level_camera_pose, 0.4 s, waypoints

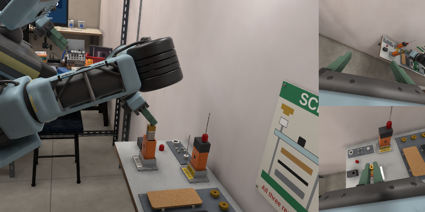R 24 387 918, 64 74 20, 30 0 -95, 9. L -358 237 1236, 76 65 2, 32 -35 -88, 110. Base. Camera 552, 4 34 94, 99 -12 0
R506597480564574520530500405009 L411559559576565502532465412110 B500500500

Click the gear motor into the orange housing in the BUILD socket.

R507597479565574520530500405000 L410559559
